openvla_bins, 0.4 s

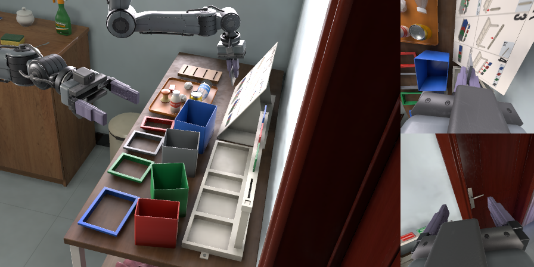R -174 -57 914, 84 41 -37, -54 47 -70, 94. L 125 -223 1598, 13 80 59, 95 6 -29, 9. Base. Camera 1797, 9 -80 -59

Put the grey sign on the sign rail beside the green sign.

128 128 128 128 128 128 255 128 128 128 128 128 128 0 148 44 137
